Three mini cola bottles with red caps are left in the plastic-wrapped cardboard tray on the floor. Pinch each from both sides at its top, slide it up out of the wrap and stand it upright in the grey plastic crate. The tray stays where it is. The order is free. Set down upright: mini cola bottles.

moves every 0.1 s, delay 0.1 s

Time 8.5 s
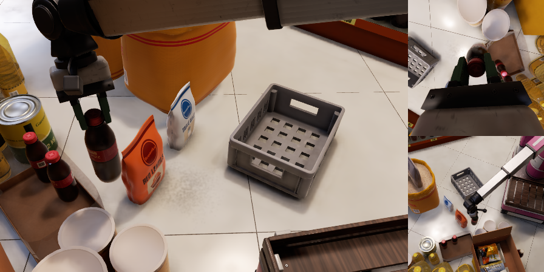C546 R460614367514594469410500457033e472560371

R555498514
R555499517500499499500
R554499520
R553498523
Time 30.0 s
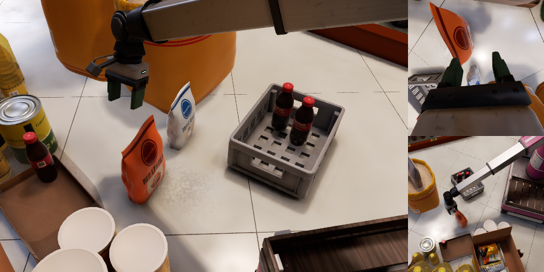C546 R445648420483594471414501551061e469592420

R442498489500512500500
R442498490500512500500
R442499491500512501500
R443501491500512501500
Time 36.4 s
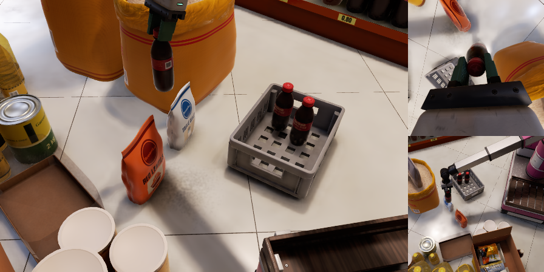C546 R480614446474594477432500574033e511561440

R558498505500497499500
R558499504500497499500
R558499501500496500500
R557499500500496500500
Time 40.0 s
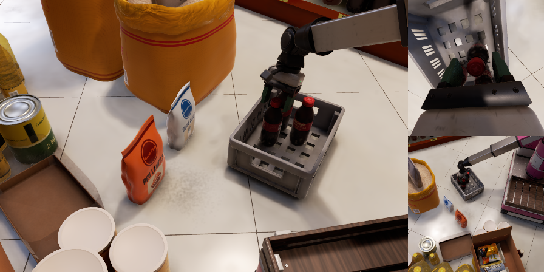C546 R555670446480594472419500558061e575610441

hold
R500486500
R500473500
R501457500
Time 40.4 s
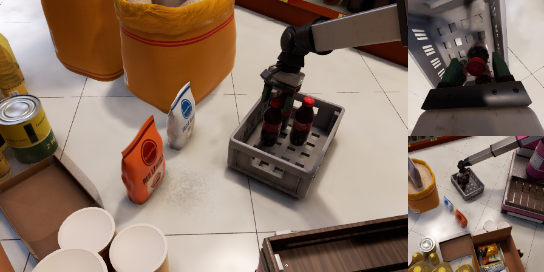C546 R555667446480594472419500558061e575606441

R500448500
R500445500
R500451500
R500470499
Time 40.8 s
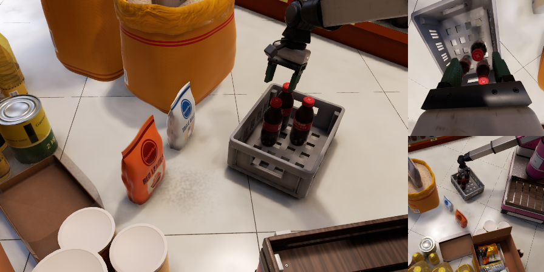C546 R555646446480594472419500558061e576586440

hold
R500499500
R500499500
hold
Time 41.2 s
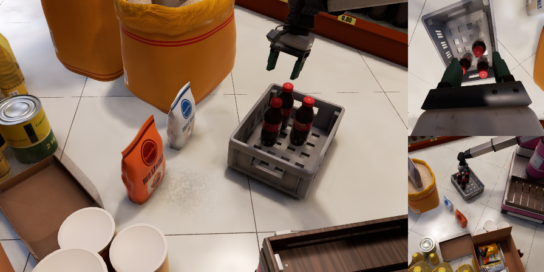C546 R556641446480594472419500558061e576584440

hold
hold
hold
hold
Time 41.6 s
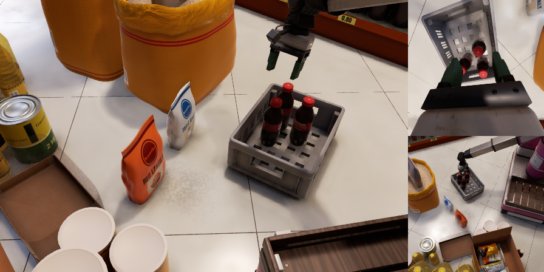C546 R556641446480594472419500558061e576584440

hold
hold
hold
hold
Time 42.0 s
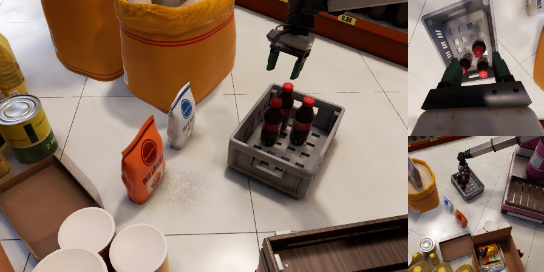C546 R556641446480594472419500558061e576584440

done
